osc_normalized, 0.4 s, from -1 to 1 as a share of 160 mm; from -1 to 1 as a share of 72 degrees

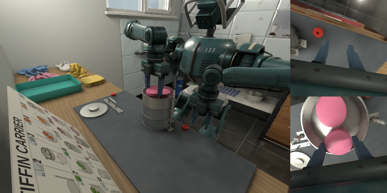R 439 2 189, 0 0 -100, -1 100 0, 63. L 350 190 77, 0 0 -100, -9 100 0, 42. Base. Camera 815 368 433, -59 -66 -47, -75 66 1

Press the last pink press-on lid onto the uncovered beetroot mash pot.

[0.001, 0.002, -0.127, 0.000, 0.000, 0.000, 0.04, 0.000, 0.000, 0.000, 0.000, 0.000, 0.000, 0.24, 0.000, 0.000, 0.000]
